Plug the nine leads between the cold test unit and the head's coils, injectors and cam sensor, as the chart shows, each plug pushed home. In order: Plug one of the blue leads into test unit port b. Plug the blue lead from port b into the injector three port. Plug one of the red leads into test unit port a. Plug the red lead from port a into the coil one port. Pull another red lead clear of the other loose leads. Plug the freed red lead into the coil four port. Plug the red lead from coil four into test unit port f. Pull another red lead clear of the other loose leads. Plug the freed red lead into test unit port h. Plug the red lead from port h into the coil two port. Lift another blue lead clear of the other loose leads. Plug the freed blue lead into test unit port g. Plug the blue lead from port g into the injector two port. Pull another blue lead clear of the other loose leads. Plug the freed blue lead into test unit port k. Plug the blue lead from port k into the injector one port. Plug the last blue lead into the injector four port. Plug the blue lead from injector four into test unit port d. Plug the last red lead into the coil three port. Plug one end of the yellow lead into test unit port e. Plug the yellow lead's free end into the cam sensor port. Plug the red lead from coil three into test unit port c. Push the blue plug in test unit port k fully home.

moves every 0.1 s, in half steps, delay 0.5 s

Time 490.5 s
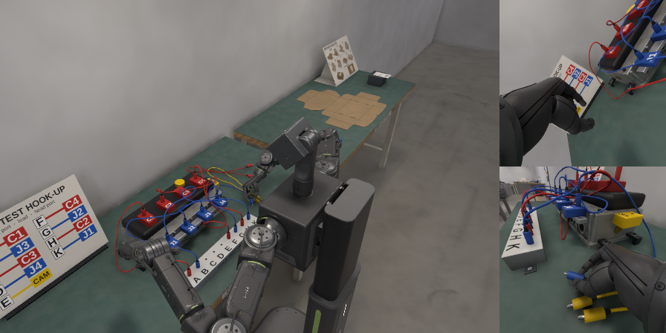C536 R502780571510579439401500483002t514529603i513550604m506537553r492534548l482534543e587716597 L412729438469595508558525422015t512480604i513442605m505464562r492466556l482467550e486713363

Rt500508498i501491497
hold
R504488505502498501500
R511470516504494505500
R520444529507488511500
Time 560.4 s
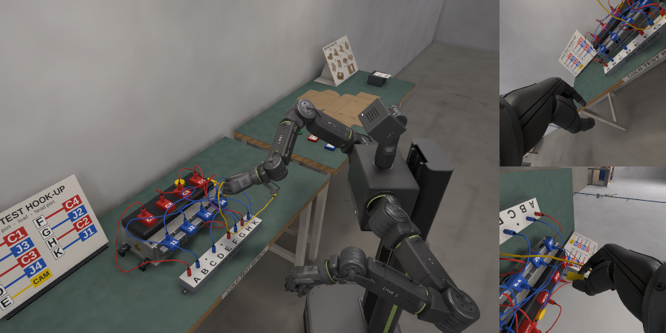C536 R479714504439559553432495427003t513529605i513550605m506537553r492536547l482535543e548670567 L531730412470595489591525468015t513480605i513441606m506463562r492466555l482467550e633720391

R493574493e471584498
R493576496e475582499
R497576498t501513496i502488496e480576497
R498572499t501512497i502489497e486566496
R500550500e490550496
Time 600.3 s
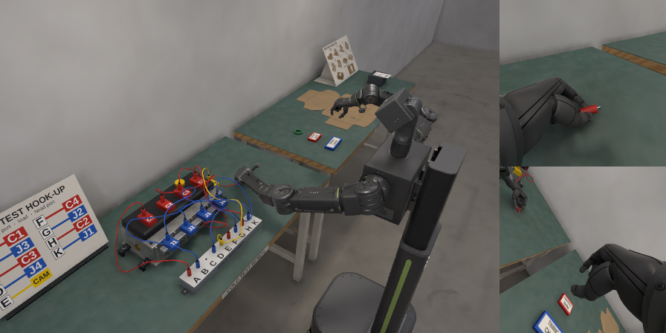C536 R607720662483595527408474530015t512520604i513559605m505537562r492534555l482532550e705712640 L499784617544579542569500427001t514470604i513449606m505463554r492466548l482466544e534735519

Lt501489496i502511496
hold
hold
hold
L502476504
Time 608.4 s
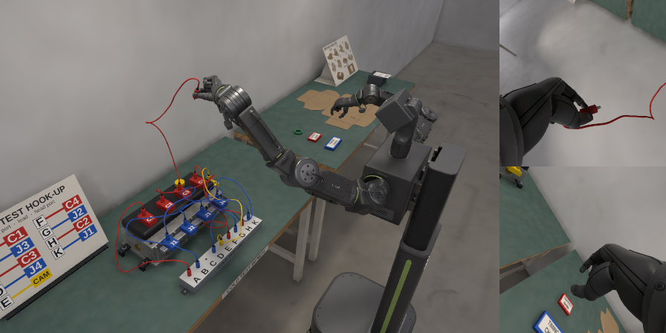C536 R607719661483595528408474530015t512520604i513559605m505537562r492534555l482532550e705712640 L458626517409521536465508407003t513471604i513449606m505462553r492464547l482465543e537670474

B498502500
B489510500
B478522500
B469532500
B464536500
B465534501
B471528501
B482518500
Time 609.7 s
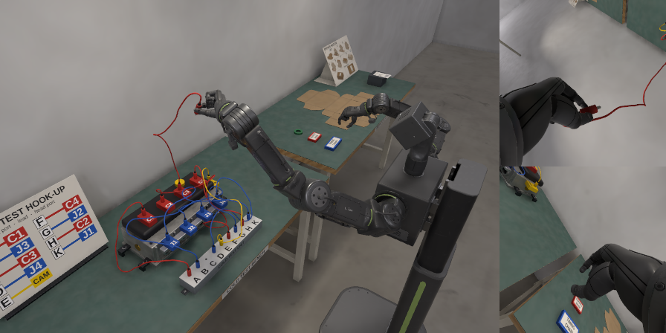C536 R611718634482594528408474529015t512520604i513559605m505537562r492534555l482532550e710712614 L463625488409521536465508407003t513471604i513449606m505462553r492464547l482465543e542670448

hold
hold
hold
hold
Lt500489497
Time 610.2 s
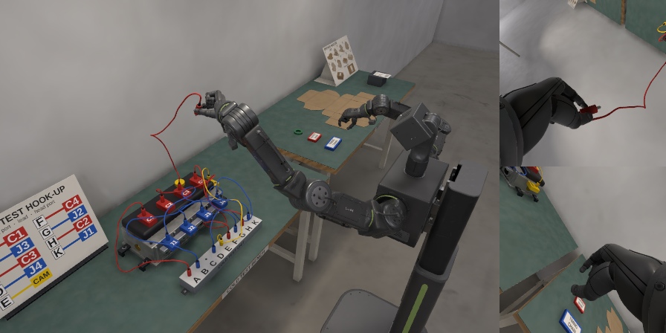C536 R611720634483595527408475530015t512520604i513559605m505537562r492534555l482532550e710712612 L463626490409521536465507407003t513471604i513449606m505462553r492464547l482465543e542670446

hold
hold
hold
hold
hold
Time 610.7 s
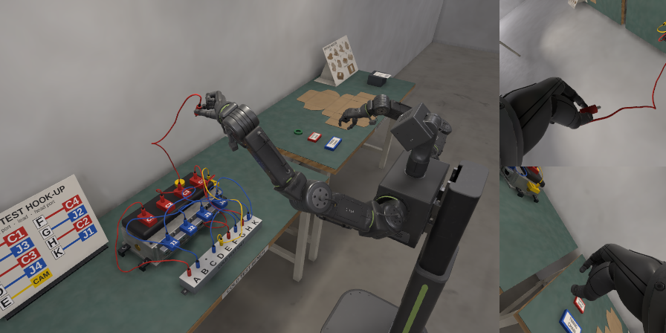C536 R611719633483595528408474530015t512520604i513559605m505537562r492534555l482532550e710712612 L463626489409521536465508407003t513471605i513449606m505462553r492464547l482465543e542670446

hold
hold
hold
hold
hold
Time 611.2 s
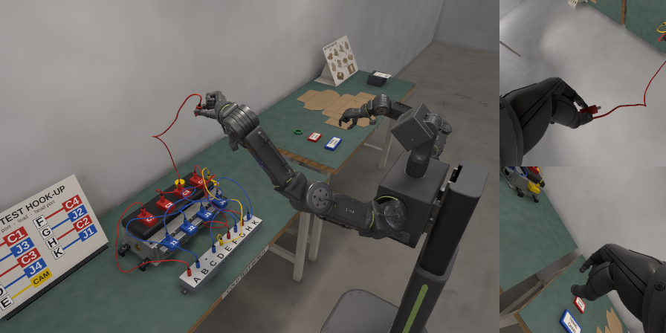C536 R612719633483595528408474530015t512520604i513559605m505537562r492534555l482532550e710712612 L463626489409521536465508407003t513471605i513449605m505462553r492464547l482465543e542670446

hold
hold
hold
hold
hold
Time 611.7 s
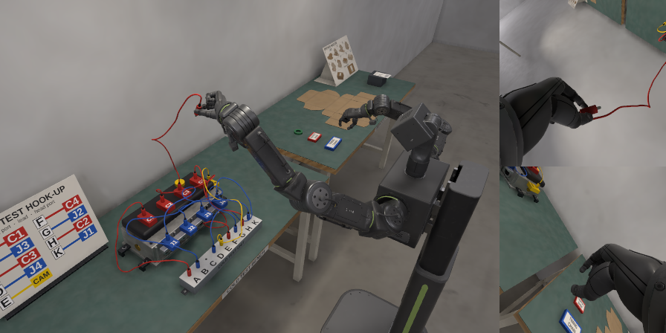C536 R612719633483595528408474530015t512520604i513559605m505537562r492534555l482532550e710712612 L463626488409521536465508407003t513471605i513449605m505462553r492464547l482465543e542670446

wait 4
L502518497
L501542494499502497500
L501572491499504494500
L498594487495506492500t501487496i502512496
L498616487495506490500t501485495i502515495
L498628487494508487500t502483494i503517494
L500620488494508487500t502481492i504519492e503568443
L502602489493508489500t502479492i504521491
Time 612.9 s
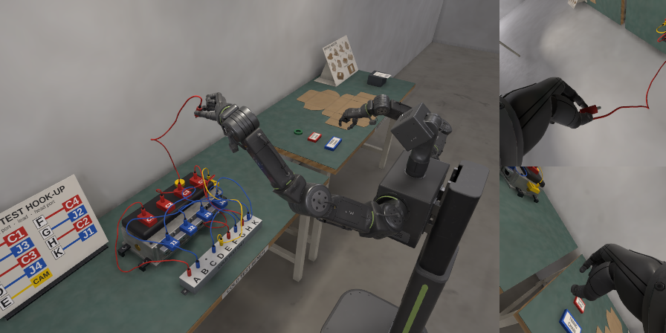C536 R612719633483595528408474530015t512520604i513559605m505537562r492534555l482532550e710712612 L463628488409521536465508407003t513471605i513449605m505462553r492464547l482465543e541673443

L501584491495508490500t502477490i500523489
L501578491495508490500t507479491
L500574493495506490500t510479491
L500574493495506490500t511481493i502519492
L500574493494506491500t509487496i501512496
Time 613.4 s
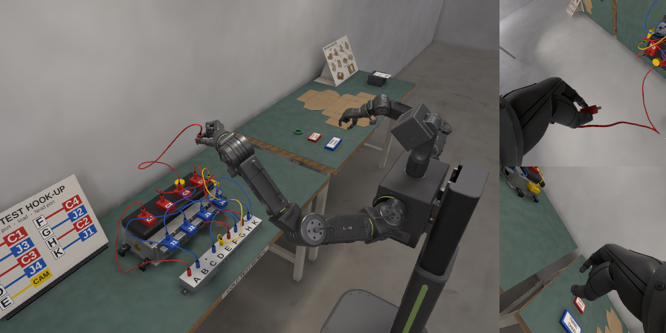C536 R611719633483595528408474530015t512520604i513559605m505537562r492534555l482532550e710712612 L462651486412529538462507408002t513470605i517450606m505462553r492464547l482465543e539690431

L500574493494506491500t506488496i501510496
L500574493494506491500t501488496
L501572494495504490500t498489496
L501572494495504490500
L501572494495504490500
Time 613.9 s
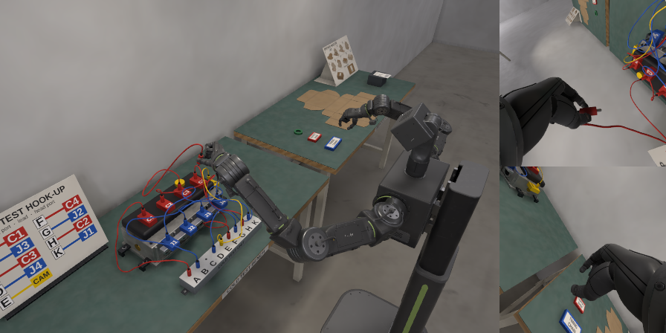C536 R611719633483595528408474530015t512520604i513559605m505537562r492534555l482532550e710712612 L462668485416536541459506409002t512471605i514450605m505462553r492464547l482465543e540697424

L500574493494506491500
L500574496494506491500
L500574496494504491500t498489497
L500572496494504491500e508510491
L500572496494504494500e507508488
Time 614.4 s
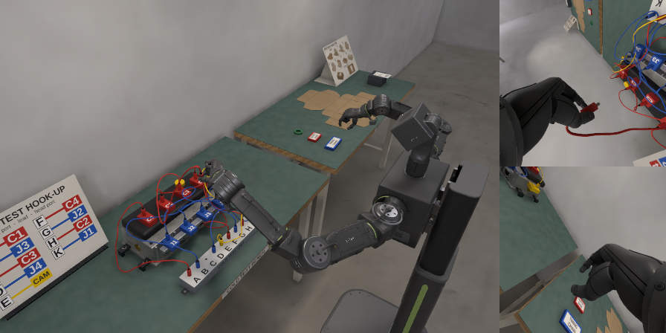C536 R611719633483595528408474530015t512520604i513559605m505537562r492534555l482532550e710712612 L462683484420543542456505410003t516471605i513449605m505462553r492464547l482465543e542703420

L501572494494504494500
L500574493494504494500
L500574496494504494500t499488496
L500574496494502494500
L500574496496502495500
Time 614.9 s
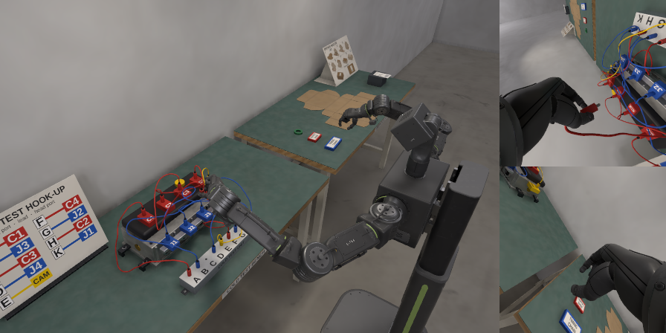C536 R611719633483595528408474530015t512520604i513559605m505537562r492534555l482532550e710712612 L461700483425550542453504412003t515471605i513450605m505462553r492464547l482465543e544707417

L500574496
L502574497498502496500
L502574497
L502574497
L502574497
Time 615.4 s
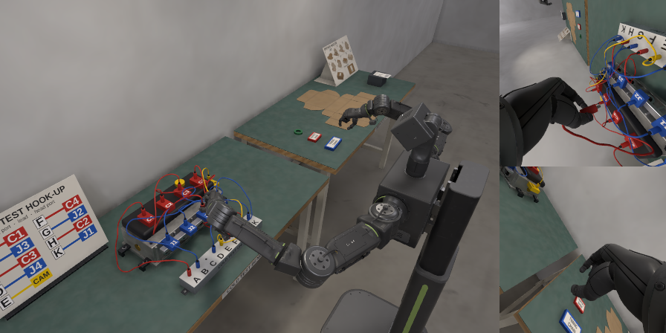C536 R611719633483595528408474530015t512520604i513559605m505537562r492534555l482532550e710712612 L461716482428555542451502413003t513471605i513450605m505462553r492464547l482465543e545709415

L501578498
L501598498
L501618498
L501626498
L503620499
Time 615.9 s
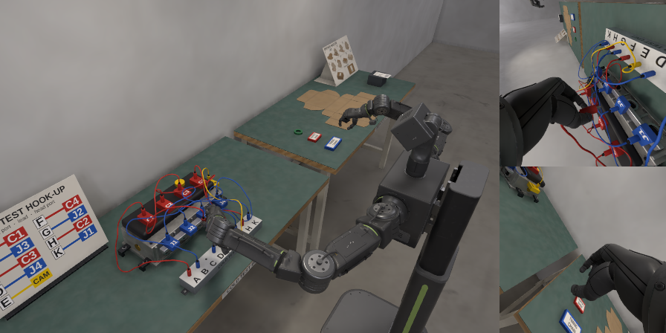C536 R611719633483595528408474530015t512520604i513559605m505537562r492534555l482532550e710712612 L461732482429557542450503413003t513471605i513449605m505462553r492464547l482465543e546713414

L504602498
L504580498
L504550498
hold
hold
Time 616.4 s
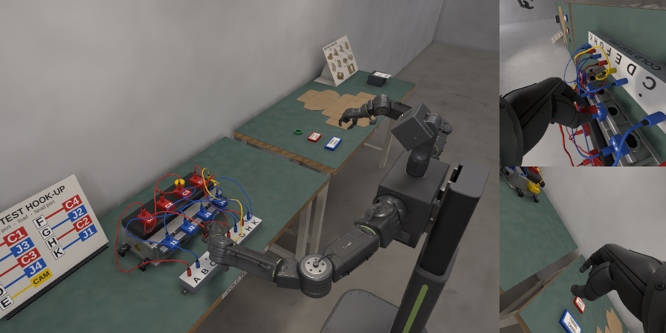C536 R611719633483595528408474530015t512520604i513559605m505537562r492534555l482532550e710712612 L461753481429557543450503413003t512471605i513449605m505462553r492464547l482465543e546718415

hold
Lt502488496
hold
hold
hold
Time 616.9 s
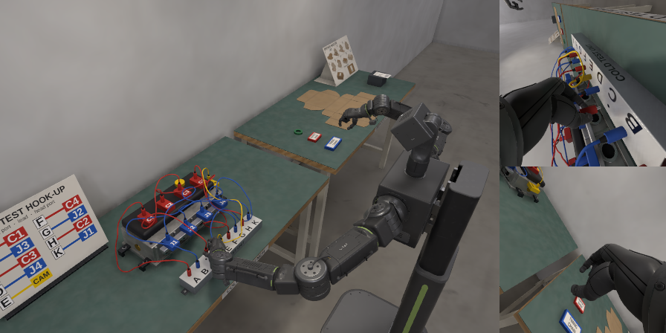C536 R611719633483595528408474530015t512520604i513559605m505537562r492534555l482532550e710712612 L461767481429557542450503413003t512471605i513449605m505462553r492464547l482465543e545722417

L502498501
hold
hold
L500502500498500499500
L498506499
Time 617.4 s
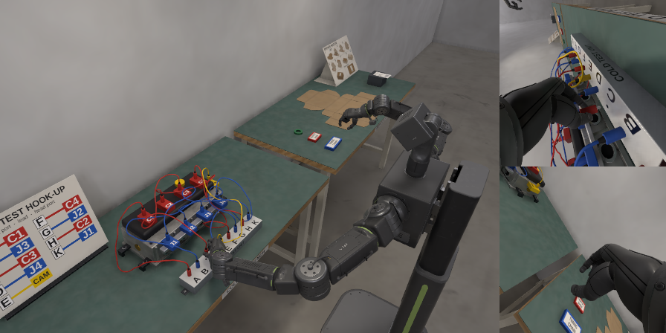C536 R611719633483595528408474530015t512520604i513559605m505537562r492534555l482532550e710712612 L461767481429557542450502413003t513471605i513449605m505462553r492464547l482465543e545722417

L497508501497500498500e494514510
L497510501498500496500e499518509
L500510500
L500510500
L500508500
L501508498
L501506498e500514504
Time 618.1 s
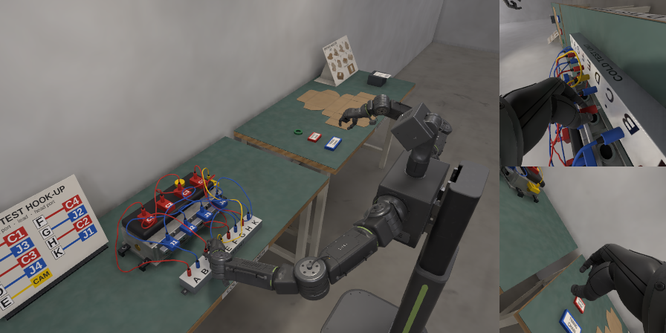C536 R612719633483595528408474530015t512520604i513559605m505537562r492534555l482532550e710712612 L460768481430558542450502413003t513471605i513449605m505462553r492464547l482465543e545724418

L501506498e502516504
L503508499e500516504
L500508500503500499500e501514506
L500508500t503487496i502513496e499512506
Lt505485495i503516495
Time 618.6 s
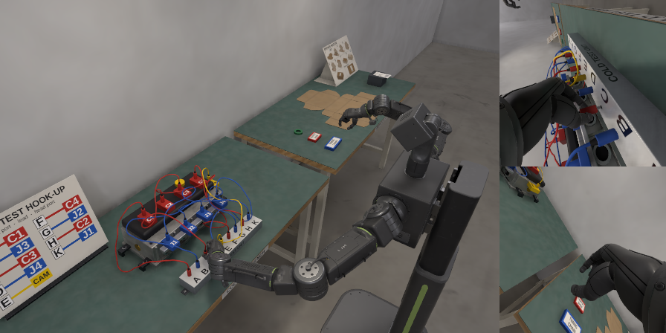C536 R612719633483595528408474530015t512520604i513559605m505537562r492534555l482532550e710712612 L460770482431559541450502413003t513471605i513449605m505462553r492464547l482465543e544725419

L501504498t505482493i503518493
Lt505481492i503520491
Lt506479491i504522490
Lt506479491i502524489
Lt504480491i496522490
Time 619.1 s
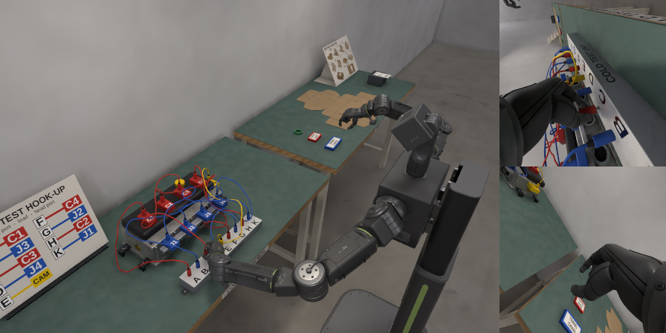C536 R612719633483595528408474530015t512520604i513559605m505537562r492534555l482532550e710712612 L460771482431559542450503413002t511470604i513449606m505462553r492464547l482465543e545728420

hold
Lt505482493i503520492
Lt506480492i503522490
hold
Lt505486495i502517493
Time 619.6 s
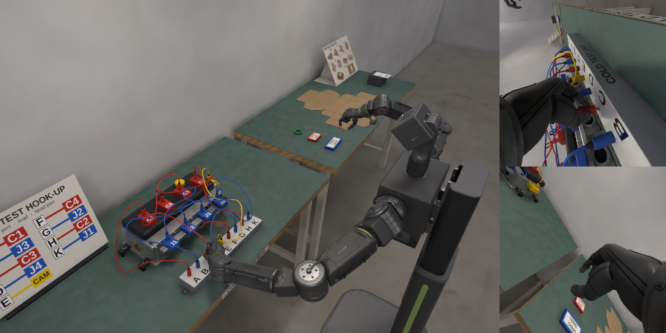C536 R612719633483595528408474530015t512520604i513559605m505537562r492534555l482532550e710712612 L460771482431559542450503413000t510468603i514450605m505462553r492464547l482465543e545728419

L499504494t505487496i501515494
L499508490
L499510490501500498500t506484495i503516494
L498512492t506481493i504519493e500518507
L496512495501500498500t506479491i504522490
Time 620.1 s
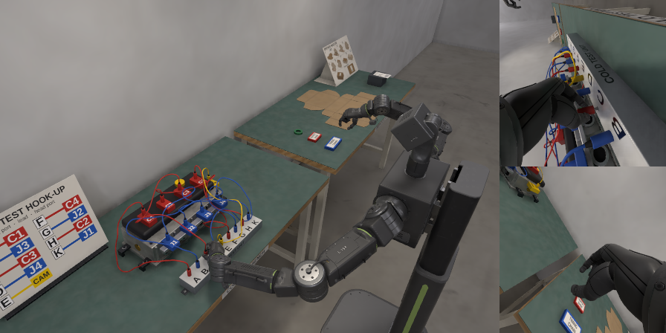C536 R612719633483595528408474530015t512520604i513559605m505537562r492534555l482532550e710712612 L460771481431559542450503413000t509469604i514449606m505462553r492464547l482465543e545728419

L494514494501500498500t505478490i502526488
L494514494t506478489i500529485
Lt508475488i503532483e500514507
L498510492500498500500i505531484
L499510490t510475488
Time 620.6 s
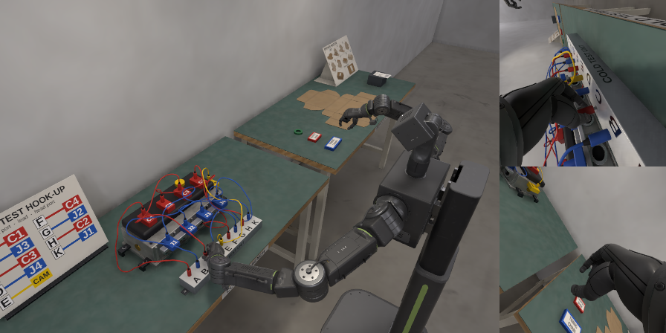C536 R612719633482595528408474530015t512520604i513559605m505537562r492534555l482532550e710712612 L460772481431559543450504413000t510468604i518448606m505462553r492464547l482465543e545730420

L497512489e503514502
L495512490500500500500e500516507
L494514491
L491514492
L493514493
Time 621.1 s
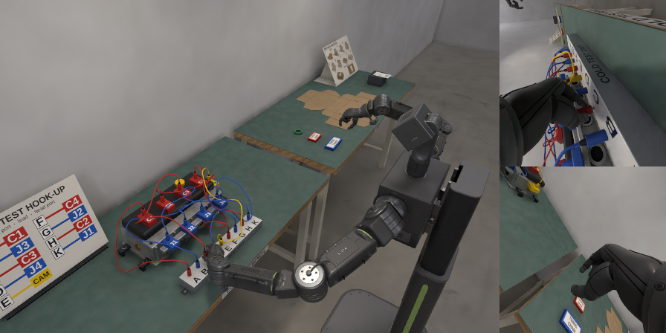C536 R612719634482595528408474530015t512520604i513559605m505537562r492534555l482532550e710712612 L460773480431559543450505413000t507467603i513448606m505462553r492464547l482465543e545732421

L494514494
hold
hold
L500514496
L504516498
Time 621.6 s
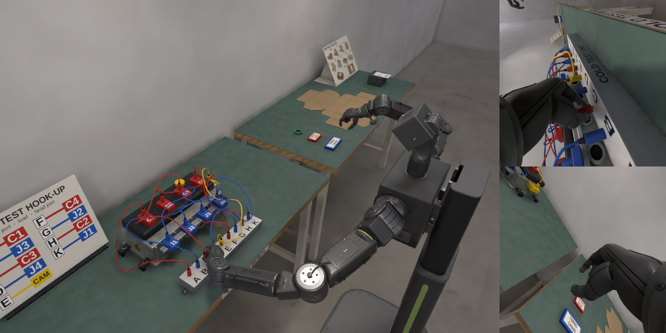C536 R612719634482595527408474530015t512520604i513559605m505537562r492534555l482532550e710712612 L460773480431558544450506414000t508467603i513447606m505462553r492464547l482465543e545734422

hold
hold
L498514499
L498514499
L499514497
hold
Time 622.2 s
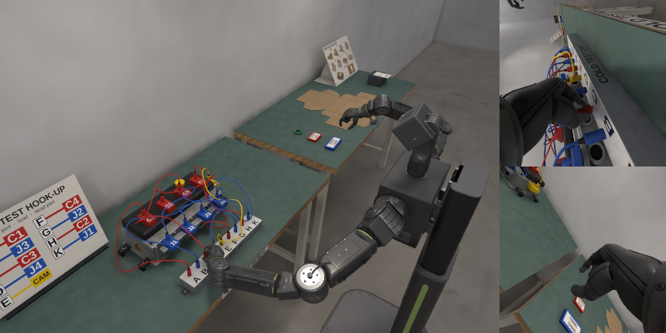C536 R612719634482595528408474530015t512520604i513559605m505537562r492534555l482532550e710712612 L460773480431558544450506413000t508467603i513447606m505462553r492464547l482465543e546734421

hold
L500508496
L499508494
hold
L498508496
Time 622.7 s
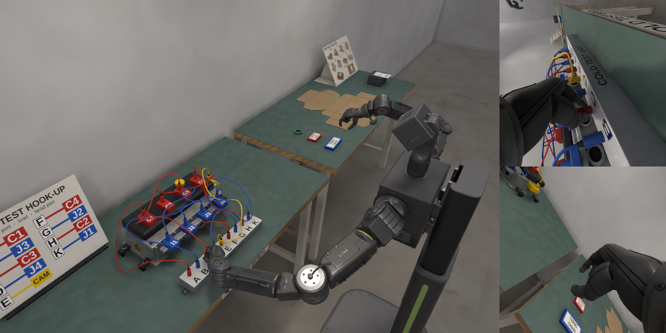C536 R612719633482595528408474530015t512520604i513559605m505537562r492534555l482532550e710712612 L460774480431558543450506413000t507467603i513447606m505462553r492464547l482465543e546734420

hold
L499510497
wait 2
L501506498t508481492i505525489
L502502501t503493498i502509498
L502500501500500500500t500501500i500499500
L502498504i500499500
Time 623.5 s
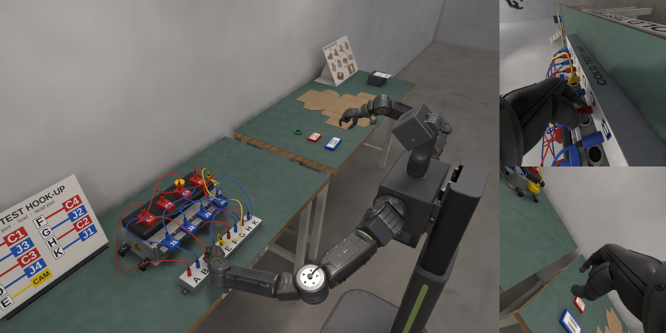C536 R612719633482595528408474530015t512520604i513559605m505537562r492534555l482532550e710712612 L460774480431558543450506413000t507467603i513447606m505462553r492464547l482465543e546734421

Lt501501500i500498500
L506494501t501502500i500498500
L517482492t502507500i500495499m500500501r500501501l500501501
L529468483t505510500m500500502r500501504l500500502
L540456478501500498500t505509501i500498500m500502506r500501503l500501503
L545450481500500496500t504505501m500502506r500501506l501502503
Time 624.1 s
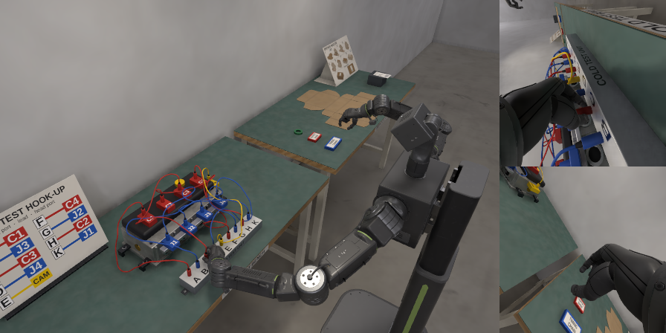C536 R611719633483595528408474530015t512520604i513559605m505537562r492534555l482532550e710712612 L460774480431558543451506413003t506469603i513445606m505462553r492464547l482465543e546734420

L548444495499496483500t502501501i500501500m500500506r500501504l501502503
L549440512496492469500m500500502r500501504l501501503
L550436522495486459500m500500502r500500502
L551434524492482455500m500500502
L552434523491478457500l500500501
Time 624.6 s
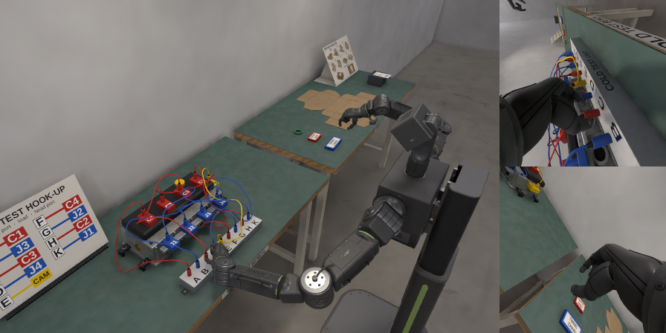C536 R612719633483595528408474530015t512520604i513559605m505537562r492534555l482532550e710712612 L466768477431559543451506413015t511480604i513441606m505464558r492466551l482466546e550728413

L552434518490474459500
L552434516491470461500
L553436514492466464500
L551436513494462468500
L551438513495460471500
